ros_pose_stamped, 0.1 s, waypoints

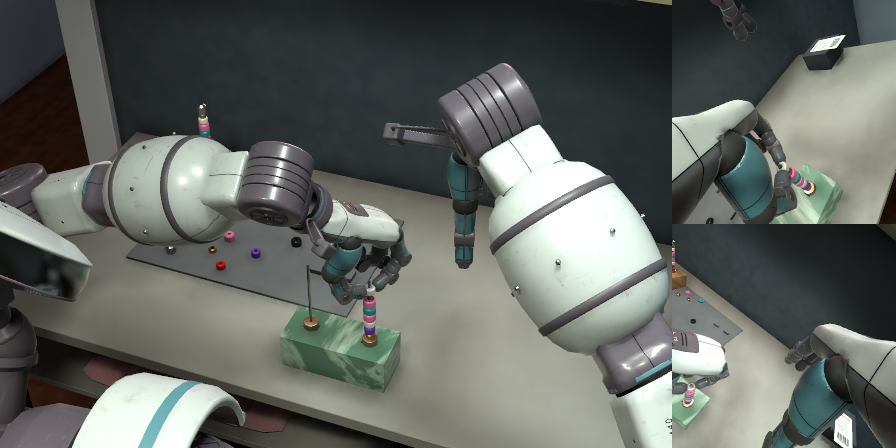R 590 -403 306, 0 0 -100, 100 0 0, 119, tips 21 -14 152, 30 130 154, 6 130 155. L 595 -265 150, 1 -1 -100, -77 64 -2, 2, tips 25 -42 133, 27 -73 135, 9 -55 81. Base. Camera -406 -519 1071, 76 22 -61, 26 -96 -3
right_pose: {position: {x: 0.5897, y: -0.4031, z: 0.3058}, orientation: {x: 0.707, y: 0.707, z: 0.000, w: 0.000}}
right_gripper: {position: 0.1190}
right_thumb: {thumb_x: 0.0213, thumb_y: -0.0136, thumb_z: 0.1519}
right_index: {index_x: 0.0299, index_y: 0.1296, index_z: 0.1536}
right_middle: {middle_x: 0.0058, middle_y: 0.1303, middle_z: 0.1545}
left_pose: {position: {x: 0.5955, y: -0.2650, z: 0.1500}, orientation: {x: -0.423, y: 0.906, z: -0.007, w: 0.004}}
left_gripper: {position: 0.0022}
left_thumb: {thumb_x: 0.0251, thumb_y: -0.0416, thumb_z: 0.1330}
left_index: {index_x: 0.0274, index_y: -0.0732, index_z: 0.1347}
left_middle: {middle_x: 0.0085, middle_y: -0.0553, middle_z: 0.0807}
base: {forward: 0.0000, left: 0.0000, turn_left: 0.000}

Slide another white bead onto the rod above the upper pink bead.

right_pose: {position: {x: 0.5900, y: -0.4029, z: 0.3058}, orientation: {x: 0.707, y: 0.707, z: 0.000, w: 0.000}}
right_thumb: {thumb_x: 0.0212, thumb_y: -0.0135, thumb_z: 0.1519}
right_index: {index_x: 0.0300, index_y: 0.1295, index_z: 0.1536}
left_pose: {position: {x: 0.5955, y: -0.2650, z: 0.1434}, orientation: {x: -0.423, y: 0.906, z: -0.007, w: 0.005}}
left_gripper: {position: 0.0045}
left_thumb: {thumb_x: 0.0248, thumb_y: -0.0398, thumb_z: 0.1331}
left_index: {index_x: 0.0274, index_y: -0.0742, index_z: 0.1347}
left_middle: {middle_x: 0.0085, middle_y: -0.0544, middle_z: 0.0814}
base: {forward: 0.0001, left: 0.0000, turn_left: 0.000}
